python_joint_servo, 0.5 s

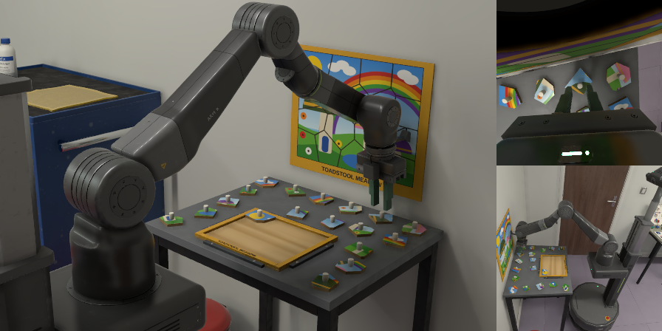R joints 5 64 53 0 56 3, 746 -129 848, 13 -1 -99, -13 -99 0, 27. Torso joints 458. Base. Camera -597 -908 1454, 70 63 -32, 67 -74 1
arm.servo_j([0.091, 1.109, 0.919, -0.003, 0.981, 0.045])
arm.gripper.move(0.027)
torso.move(0.458)
base.move(0.000, 0.000, 0.000)

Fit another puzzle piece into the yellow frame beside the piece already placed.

arm.servo_j([0.093, 1.119, 0.916, -0.002, 0.961, 0.039])
